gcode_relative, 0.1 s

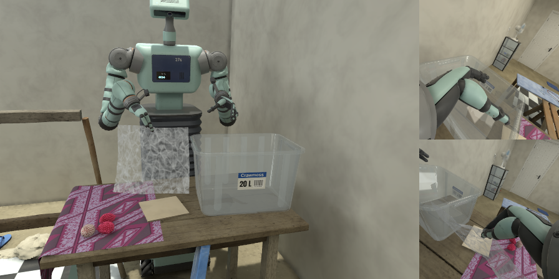R 426 -126 875, 3 45 -89, 99 8 7, 0, tips 12 36 105, 14 45 106, 5 38 53. L 480 141 938, 62 -65 -44, -66 -74 15, 81, tips 13 10 103, 18 -89 104, 3 -89 105. Camera 1529 -192 1109, -93 26 -24, 26 97 2

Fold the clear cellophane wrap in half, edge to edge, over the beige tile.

T1 G91 G1 X-5.7 Y1.7 Z-1.0 A-0.2 B-0.2 C0.0 S0.4
